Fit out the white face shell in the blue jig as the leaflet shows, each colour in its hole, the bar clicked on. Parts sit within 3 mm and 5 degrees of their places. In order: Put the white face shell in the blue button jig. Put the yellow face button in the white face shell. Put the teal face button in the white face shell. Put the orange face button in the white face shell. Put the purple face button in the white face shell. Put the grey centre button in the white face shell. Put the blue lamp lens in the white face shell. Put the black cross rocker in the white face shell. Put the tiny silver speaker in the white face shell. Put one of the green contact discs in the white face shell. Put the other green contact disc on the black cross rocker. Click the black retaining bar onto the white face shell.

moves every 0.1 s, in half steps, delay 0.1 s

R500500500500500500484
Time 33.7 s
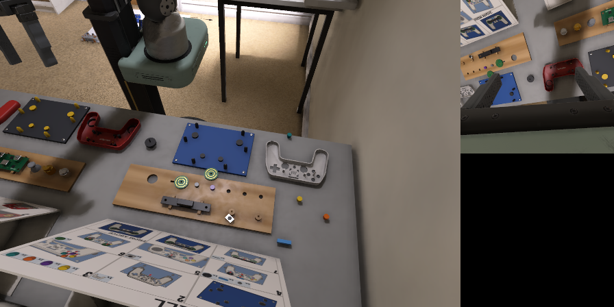C556 R405578355512593466411525538110e445500449

R514504497498496501500
R534512495494488502500
R558520491492478503500
R578526489489472504500
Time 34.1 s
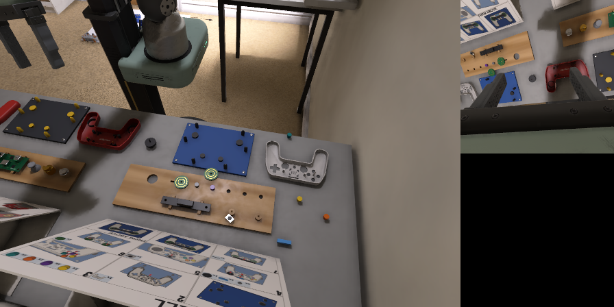C556 R410580354513593465409525532094e446500450

R592530486487468506500
R597532487487468506500
R594532485487468504500
R594530485487466504500
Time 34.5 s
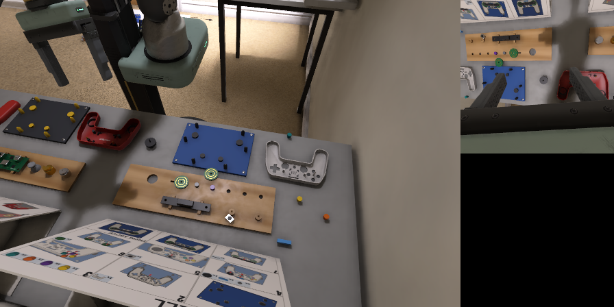C556 R431587351518590460403523507094e449500453

R595530487487466504500
R597532487486466503500
R597532487484466501500
R596534485485468499500
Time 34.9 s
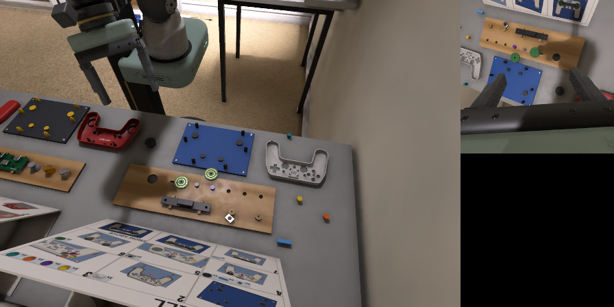C556 R452593348526586457404519479094e449500453

R597534487485468499500
R597534487484466497500
R597532487486466496500
R597532487486466496500
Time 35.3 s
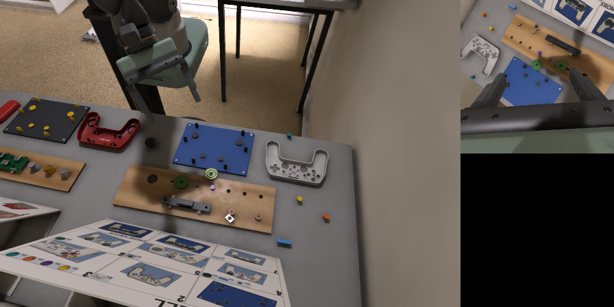C556 R473601345539581455413516453094e446500446

R597532487484466497500e480510435
R599532486484466497500
R596530485485468494500
R599532488487468492500
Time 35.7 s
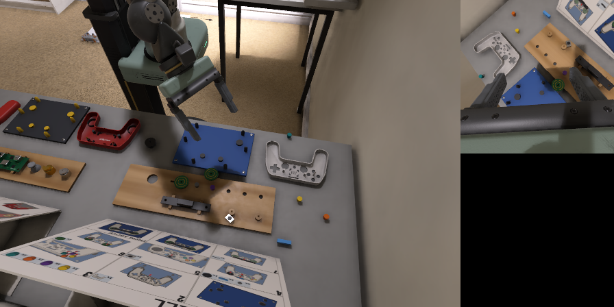C556 R495609342551575458428511431094e442502431

R599532486486468490500
R598534484486466490500e471548394
R598532484488466489500e480556395
R599532486488466489500
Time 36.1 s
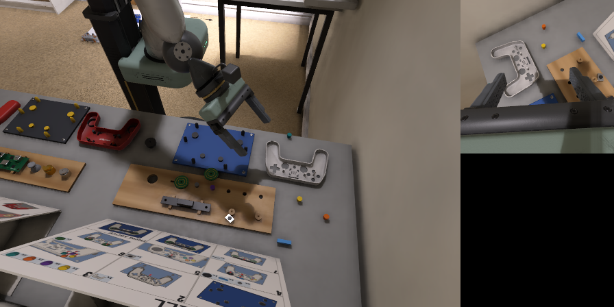C556 R517616339565568466448507415094e437510410

R597532487488468489500
R590532487488468489500
R574532488490472489500
R552530491493480492500
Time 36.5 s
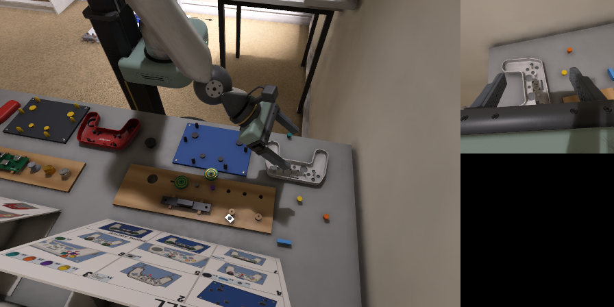C556 R537624337577560478471502404094e439524390

R532530494494490496500
R518532496497496499500
R509526497e497526478
hold
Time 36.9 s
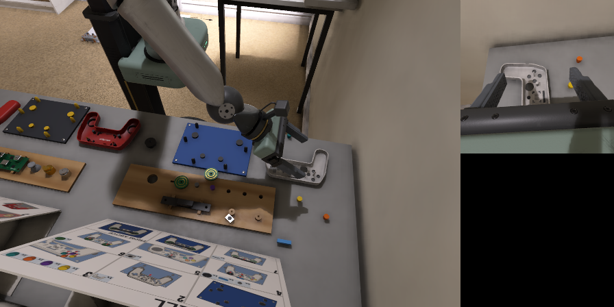C556 R544631336580558483479500402094e441533381

hold
hold
R500504500500500500476
R499518504
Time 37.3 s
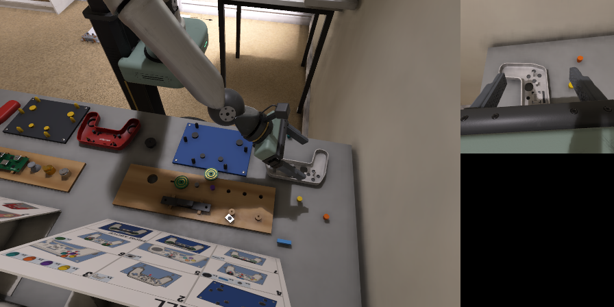C556 R544631336580558482478500402089e441535379

R499534511
R500542513
R499544511
R500542506
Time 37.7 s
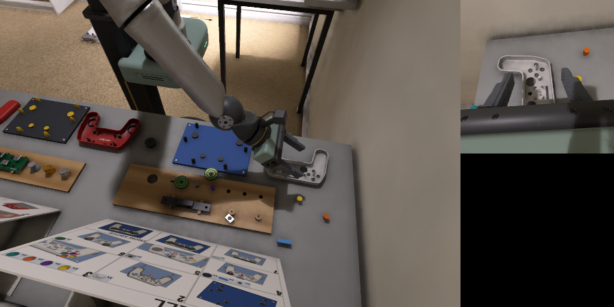C556 R544639338580557482478500402070e442538377

R501538504
R500536500
R499532498
R498526501
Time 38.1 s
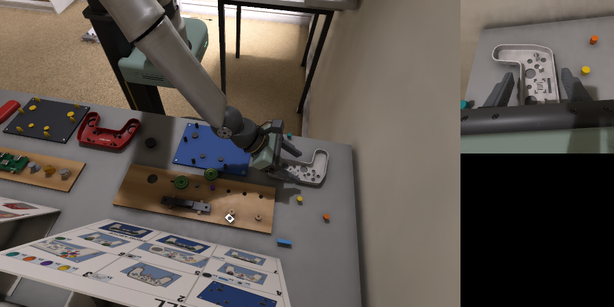C556 R544647338580557482478500402070e446542374

R500514500
R500506500
hold
hold
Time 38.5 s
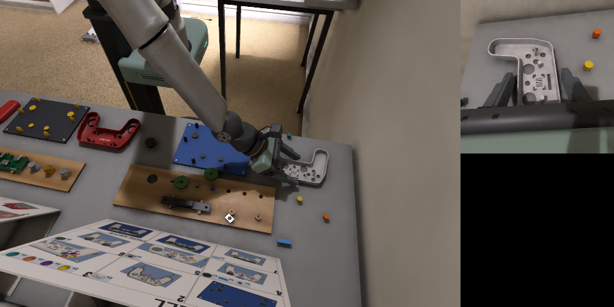C556 R544650338580558482478500402070e448544372

R500500500500500500481
hold
hold
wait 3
R500480500e487490504
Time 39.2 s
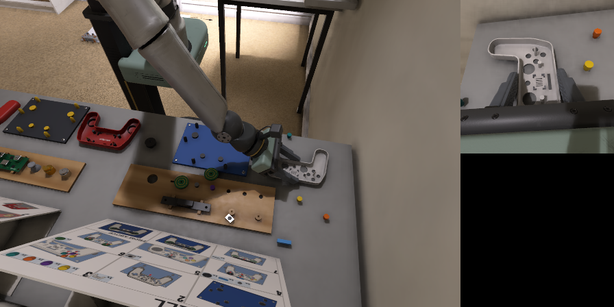C556 R544650338580558482478500402057e448544372

R500460500e479478513
R500446500e477470520
R498442501e473470522
R479444505
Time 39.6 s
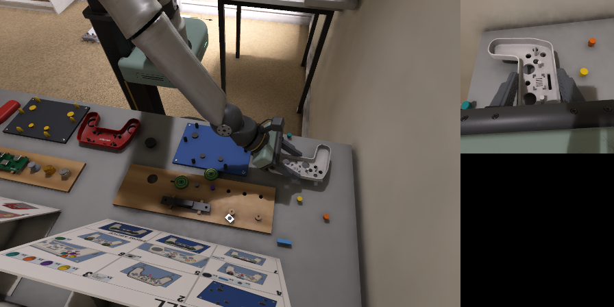C556 R544643338580558482478500402057e444540375

R457454510
R432472517
R410488522e442470534
R399496525e438474535
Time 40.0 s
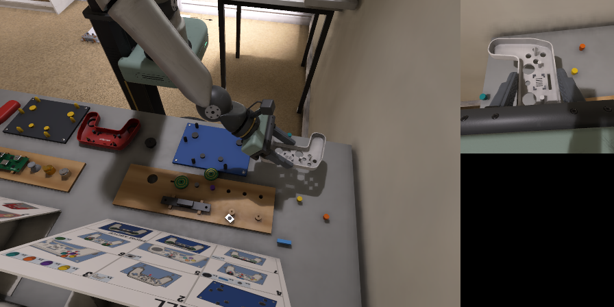C556 R535633341580558482478500402057e435532382

R399500525500498500500
R399502525
R396502524
R396502524
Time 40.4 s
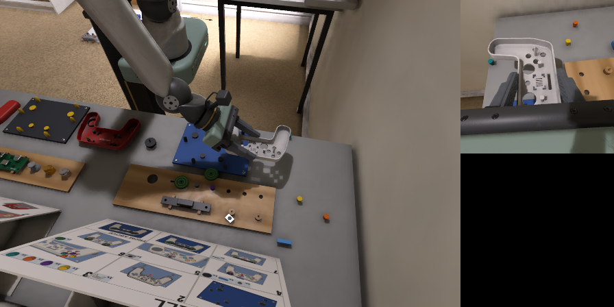C556 R513632346580558482479500402057e424526390

R405506524e459488535
R422518520502498499500
R445530512
R472540505
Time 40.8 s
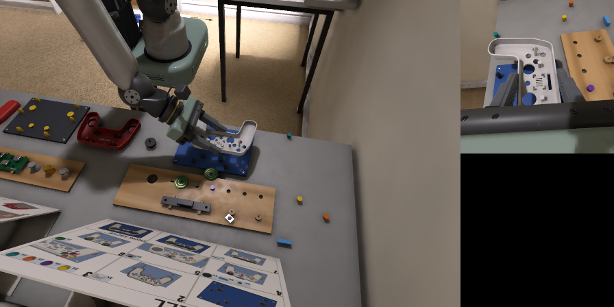C556 R492634351580557483479500402057e415523398

R490542501
R500528500
hold
hold
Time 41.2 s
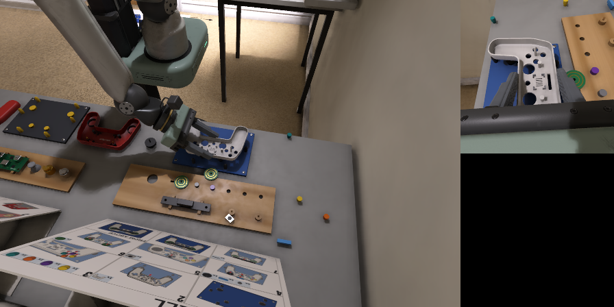C556 R488642352580557484480501402057e411529393

hold
R497502499
R497506499
R497510499
R499512498
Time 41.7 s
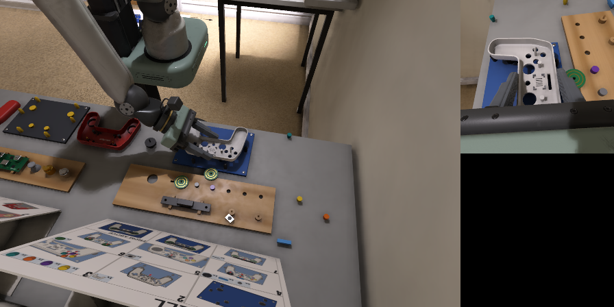C556 R488642352580558483479500402057e410529393

R500512500
R500510500
R500510500
R500512500
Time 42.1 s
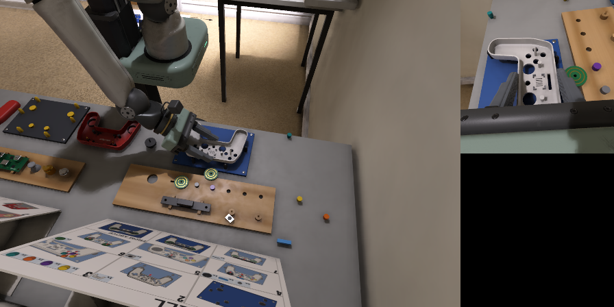C556 R488645352580557483480500402057e409532391

R500510500
R500506500
R500500500
hold
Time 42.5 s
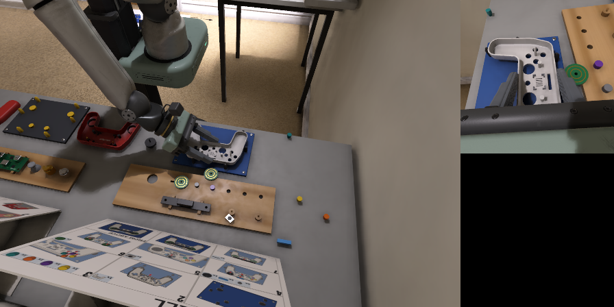C556 R488647352580557483479500402057e409533390

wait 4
R500500500500498500510
R500500500500498500508
hold
hold
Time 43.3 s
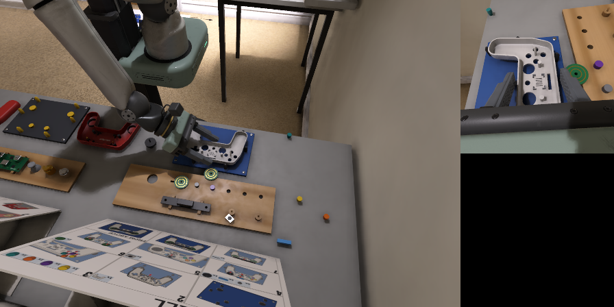C556 R488647352580558484480500402065e409533390

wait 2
R500494500
R500474500
R503454501498500501460
R511446496498500501460
